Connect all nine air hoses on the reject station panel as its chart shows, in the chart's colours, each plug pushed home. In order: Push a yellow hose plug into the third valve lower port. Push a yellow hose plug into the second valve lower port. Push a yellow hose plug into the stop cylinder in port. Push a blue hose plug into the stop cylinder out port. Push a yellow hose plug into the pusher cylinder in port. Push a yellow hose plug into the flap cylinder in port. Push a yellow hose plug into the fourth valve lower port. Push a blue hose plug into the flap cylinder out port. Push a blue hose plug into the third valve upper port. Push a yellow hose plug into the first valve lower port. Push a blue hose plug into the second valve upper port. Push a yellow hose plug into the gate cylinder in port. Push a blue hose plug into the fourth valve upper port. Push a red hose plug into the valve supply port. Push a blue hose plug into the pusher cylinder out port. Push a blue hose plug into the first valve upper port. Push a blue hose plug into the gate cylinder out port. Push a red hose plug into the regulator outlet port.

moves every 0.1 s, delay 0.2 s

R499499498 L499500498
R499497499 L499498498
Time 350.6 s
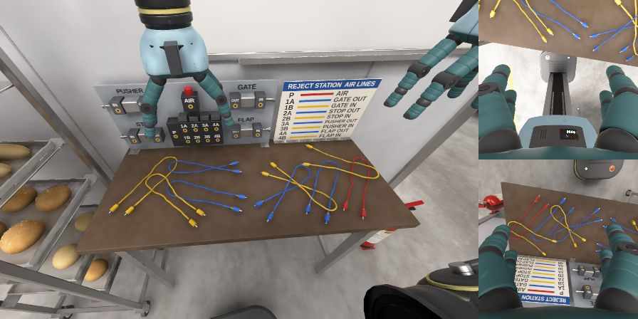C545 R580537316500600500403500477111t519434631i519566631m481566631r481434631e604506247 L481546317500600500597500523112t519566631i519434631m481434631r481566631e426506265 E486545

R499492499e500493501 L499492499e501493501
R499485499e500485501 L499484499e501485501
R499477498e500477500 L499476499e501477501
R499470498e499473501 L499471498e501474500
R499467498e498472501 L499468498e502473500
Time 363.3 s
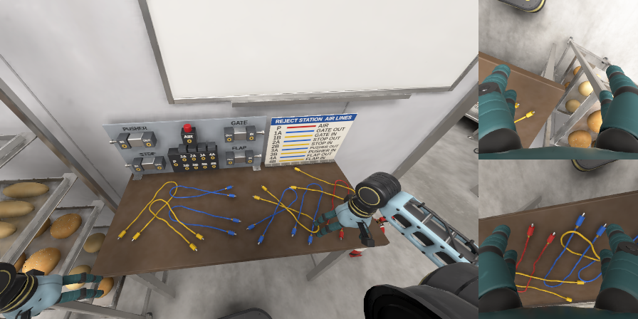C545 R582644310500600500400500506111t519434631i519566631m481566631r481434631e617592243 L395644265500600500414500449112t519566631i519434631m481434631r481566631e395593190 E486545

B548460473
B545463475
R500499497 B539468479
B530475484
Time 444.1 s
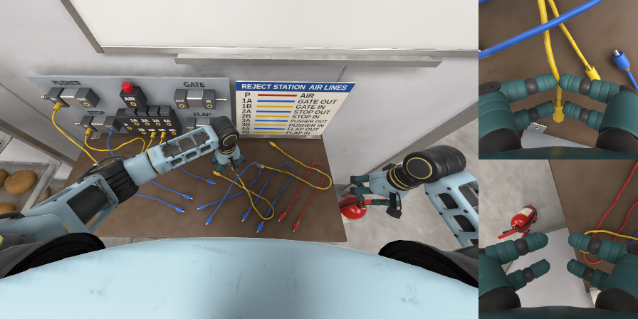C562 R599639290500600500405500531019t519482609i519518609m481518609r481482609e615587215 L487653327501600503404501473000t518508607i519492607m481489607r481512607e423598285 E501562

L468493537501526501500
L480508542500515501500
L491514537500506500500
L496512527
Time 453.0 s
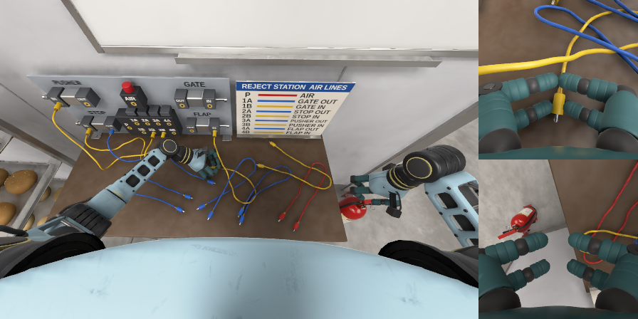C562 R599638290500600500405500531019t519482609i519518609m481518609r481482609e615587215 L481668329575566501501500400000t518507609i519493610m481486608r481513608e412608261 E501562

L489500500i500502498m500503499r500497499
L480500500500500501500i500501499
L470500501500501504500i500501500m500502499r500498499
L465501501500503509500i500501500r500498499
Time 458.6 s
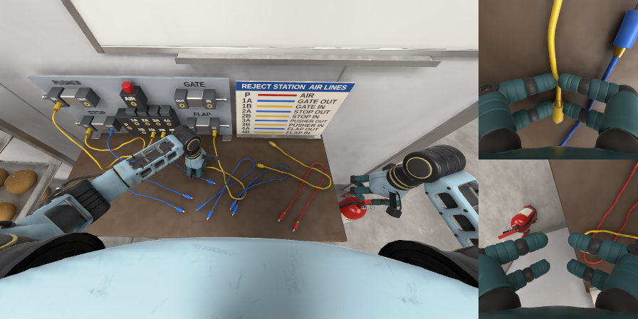C562 R599639290500600500405500531019t519482609i519518609m481518609r481482609e615587215 L461674330501600500478500402000t519507607i519491607m481489607r481512607e412602273 E501562

hold
hold
L498493498
L498480498
L497461499e487488504
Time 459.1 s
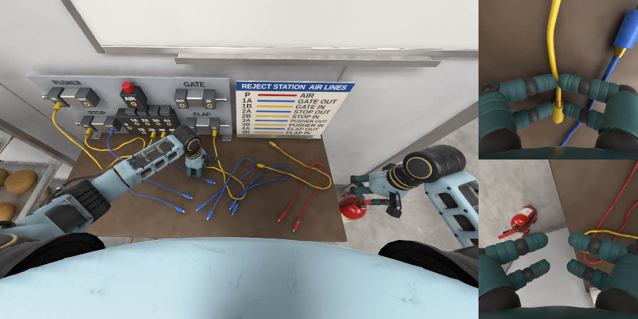C562 R599638290500600500405500531019t519482609i519518609m481518609r481482609e615587215 L461673330500600500478500402000t519507607i519492607m481489607r481512607e412602273 E501562

L494446498500501500500
L484443497500504500500
L474448496499511500500
L467464495498523501500
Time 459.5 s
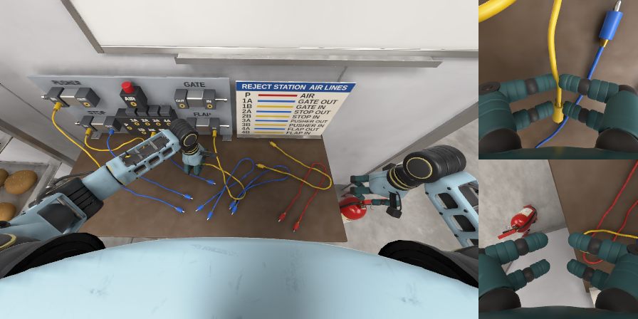C562 R599639290500600500405500531019t519482609i519518609m481518609r481482609e615587215 L459658329501600501476501403000t519507607i519492607m481489607r481512607e406598273 E501562

L466478495497536501500
L467491497497545502500
L468498499497549502500
L471502504498550502500
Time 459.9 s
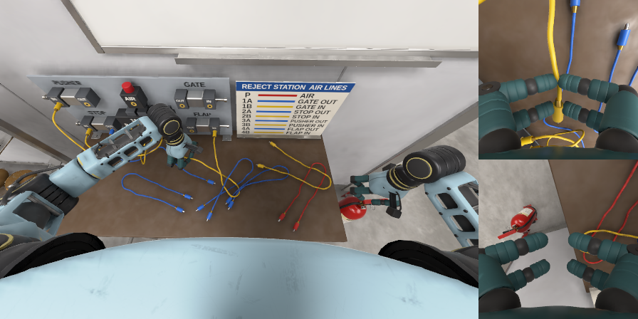C562 R599639290500600500405500531019t519482609i519518609m481518609r481482609e615587215 L448649328499600499444499417000t519507607i519492607m481489607r481512607e397590272 E501562

L473505508498550502500
L477508516499549502500
L480511522499547503500
L484515529500537502500
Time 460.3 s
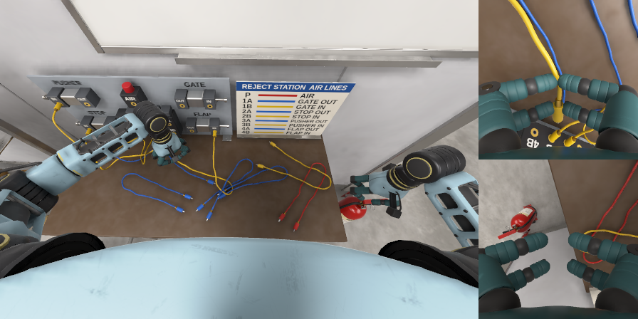C562 R599639290500600500405500531019t519482609i519518609m481518609r481482609e615587215 L440650330496600498410496457000t519507607i519492607m481489607r481512607e394586272 E501562

L488517533500526502500
L492516533
L495513528501506501500
L497508517
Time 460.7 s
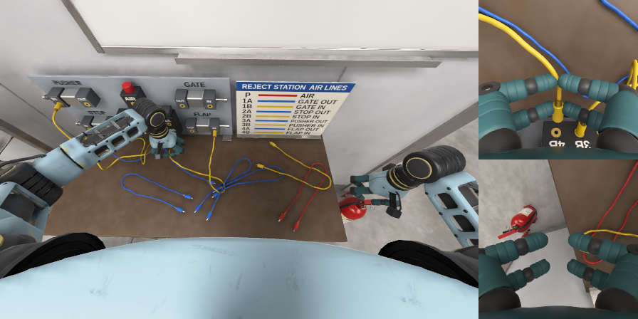C562 R599639290500600500405500531019t519482609i519518609m481518609r481482609e615587215 L434656342493600499400493499000t519507607i519491608m481489607r481512607e399586278 E501562

hold
hold
hold
hold
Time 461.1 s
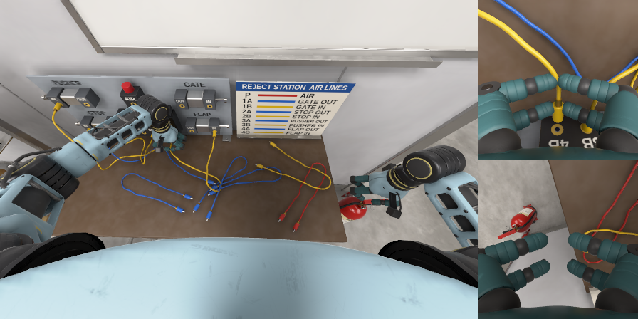C562 R599639289500600500405500531019t519482609i519518609m481518609r481482609e615587214 L433658346493600500400493501000t519507607i519491608m481489607r481512607e401587280 E501562

hold
hold
L500500503502500500500
L501500507
L501500509502500500500
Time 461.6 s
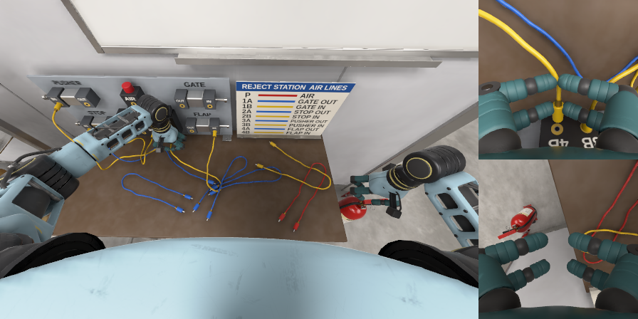C562 R599639290500600500405500531019t519482609i519518609m481518609r481482609e615587214 L433658346493600500400493500000t519507607i519491608m481489607r481512607e401587280 E501562

L500500509
L500500508
L499500507501500499500
L500500506
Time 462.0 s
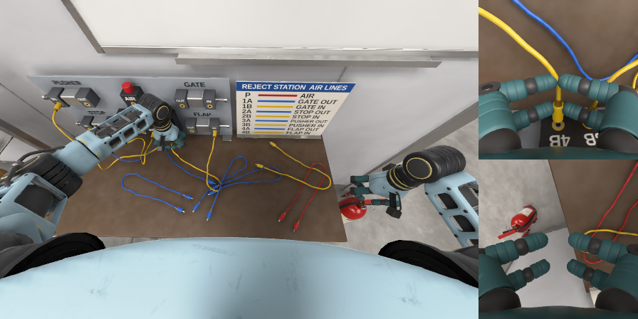C562 R599639290500600500405500531019t519482609i519518609m481518609r481482609e615587214 L433658350493600502400493500000t519507607i519491608m481489607r481512607e403587282 E501562

L500500507
L500501509
L500501510
L500501511
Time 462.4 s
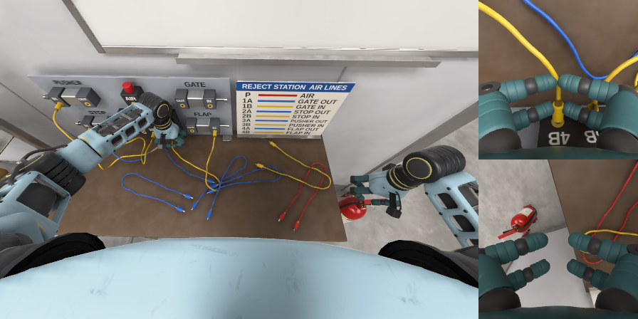C562 R599639290500600500405500531019t519482609i519518609m481518609r481482609e615587216 L434659352494600502400494500000t519507607i519491608m481489607r481512607e405588284 E501562

L500500512
L500500512
hold
L500501511
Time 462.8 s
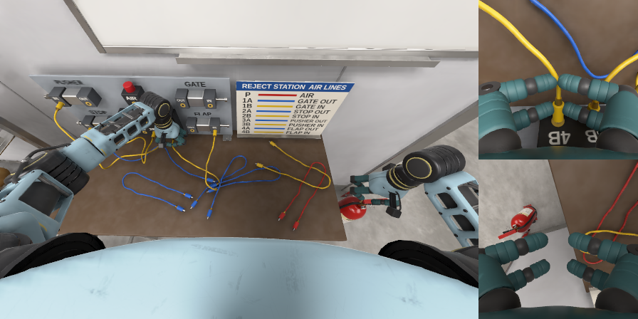C561 R599638291500600501405500531019t519482609i519518609m481518609r481482609e615587217 L434659354494600503400494500000t519507607i519491608m481489607r481512607e406588286 E501562

hold
L500501508499500500500
hold
hold
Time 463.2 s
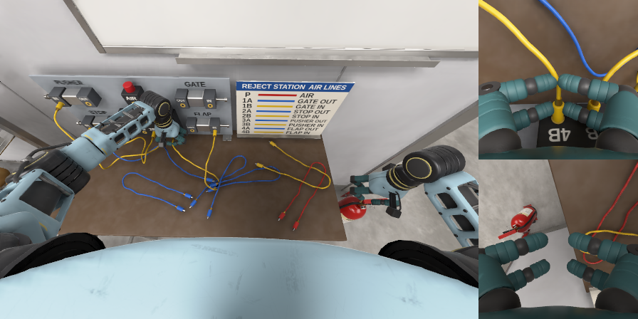C561 R599638291500600501405500531019t519482609i519518609m481518609r481482609e615587217 L434659354494600504400493500000t519507607i519491608m481489607r481512607e406588286 E501562

L500501505
L500501502
L500501500
L500500499
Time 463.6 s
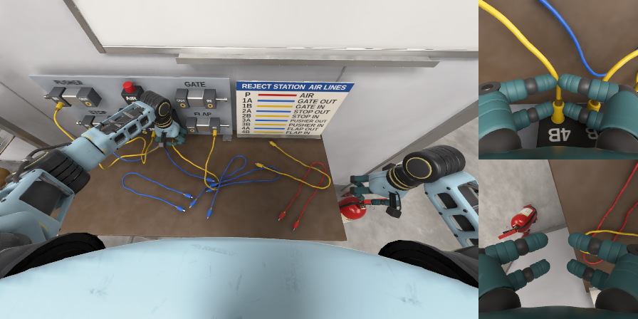C561 R599638290500600501405500531019t519482609i519518609m481518609r481482609e615587216 L434659354493600504400493500000t519507607i519491608m481489607r481512607e405588285 E501562

hold
Lr500484488
Lt500495495i500511491m500511492r500488492
Lt500503500i500500498m500502499r500498499
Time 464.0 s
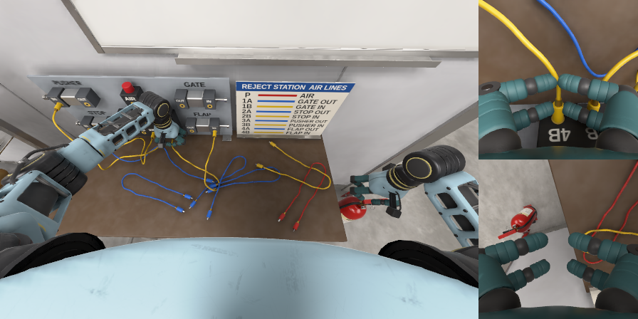C562 R599639290500600500405500531019t519482609i519518609m481518609r481482609e615587215 L433658352493600503400493500000t519507607i519491608m481489607r481512607e405587283 E501562

L500501500t500509502i500493501m500496502r500504502
Lt500509502i500492501m500495502r500504502
L500501499t500508502i500492501m500495502r500504502
Lt500503501i500496501r500503502
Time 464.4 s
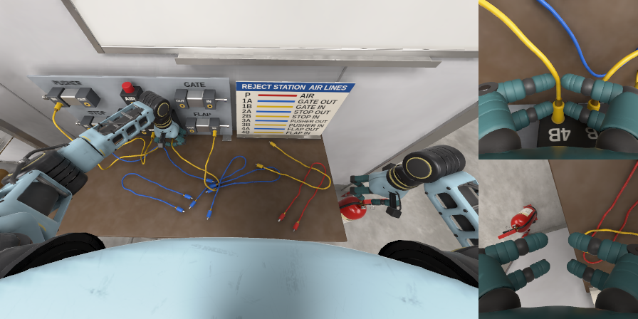C562 R599639290500600500405500531019t519482609i519518609m481518609r481482609e615587215 L433659352493600503400493500013t519515609i519485608m481485608r481515608e405587283 E501562

Li500499500m500499500r500501500
Lt500501500i500499500m500498500r500502500
L499498499m500499500
L499497499r500501500
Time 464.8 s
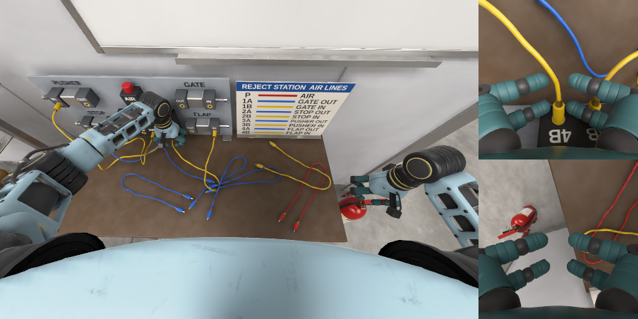C562 R599639289500600500405500531019t519482609i519518609m481518609r481482609e615587214 L434659352493600502400493500018t519517609i519483609m481483609r481517609e405587283 E501562

hold
L500498499
hold
hold
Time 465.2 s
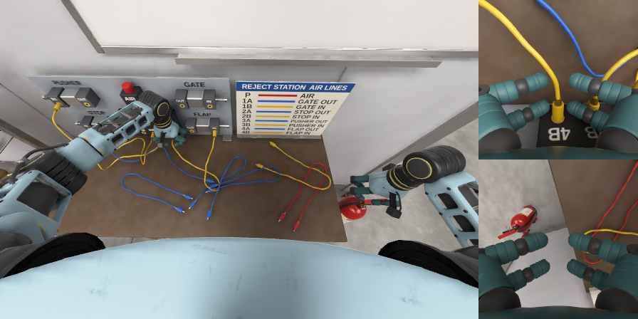C562 R599639290500600500405500531019t519482609i519518609m481518609r481482609e615587214 L434658352493600502400493500020t519518609i519482609m481482609r481518609e405587283 E501562

L500498499
L500490496
L501481490
L503471477
L505467464500498500500
L507472453499488500500
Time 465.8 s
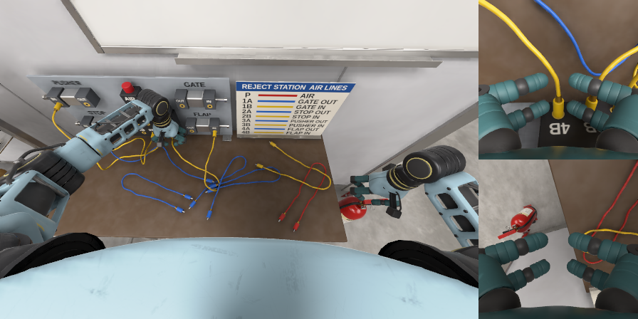C562 R599639289500600500405500531019t519482609i519518609m481518609r481482609e615587214 L434653349493600503400493500020t519518609i519482609m481482609r481518609e401586281 E501562

L509481447499477499500e476493476
L511490446499464499500e481496477
L513495449499457498500
L515498453499452498500
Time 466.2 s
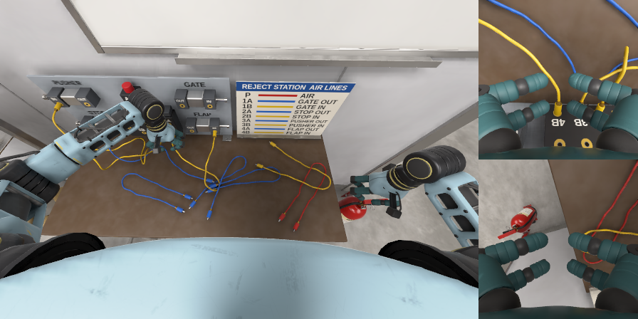C562 R599639290500600500405500531019t519482609i519518609m481518609r481482609e615587215 L437645335493600502402494484020t519518609i519482609m481482609r481518609e392583273 E501562

L516500457499451498500
L518501462499451498500
L520501465499451498500
L522502468500451499500
